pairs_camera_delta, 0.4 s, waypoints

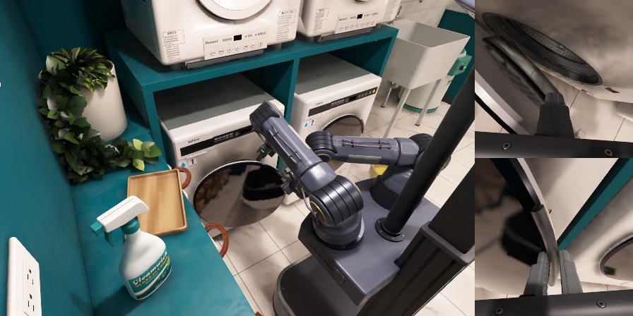R 241 105 1410, -22 -14 97, 76 -64 8, 13. L 105 4 1377, -40 56 73, 59 -45 67, 0. Camera 1547, 1 -76 -65

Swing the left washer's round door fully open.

R: position x=-1 y=+0 z=+0 rotation rx=-0.1 ry=-0.2 rz=-0.4 grip=+58 | L: position x=+0 y=+0 z=+0
